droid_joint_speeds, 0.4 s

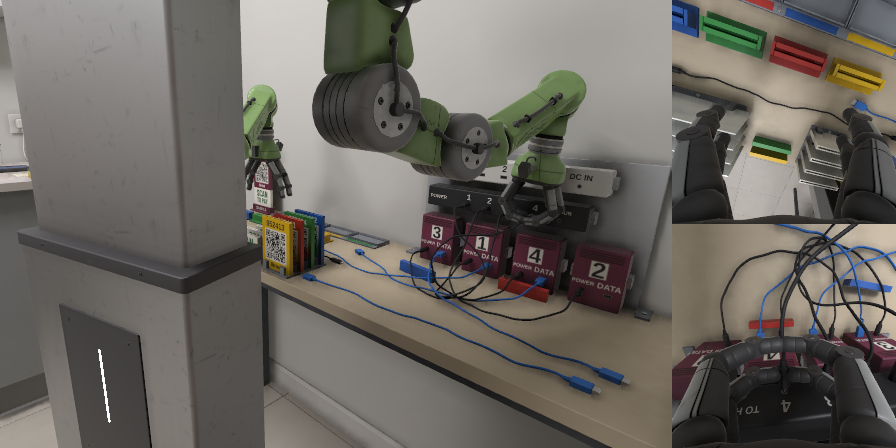R joints 26 -3 65 51 128 146 22, 501 -372 158, 5 10 -99, 25 96 11, 0, tips 18 -5 129, 18 4 129, -18 10 129, -18 -11 129. L joints 17 40 -15 96 75 -165 150, 560 342 143, 2 1 -100, 1 -100 -1, 126, tips 18 74 147, 18 -74 147, -18 -74 147, -18 74 147. Torso joints 736. Base. Camera -404 -408 367, 85 45 -26, 47 -88 2

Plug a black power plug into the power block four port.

[-0.01, 0.09, -0.08, -0.03, 0.03, -0.04, 0.04, 1.00, 0.000, 0.000, 0.000, 0.000, 0.000, 0.000, 0.000, 0.000, 0.000, 0.000, 0.000, 0.000, 0.00, 0.00, 0.00, -0.01, -0.01, 0.01, -0.01, 0.00, 0.000, 0.000, 0.000, 0.000, 0.000, 0.000, 0.000, 0.000, 0.000, 0.000, 0.000, 0.000, 0.000, 0.000, 0.000, 0.000]
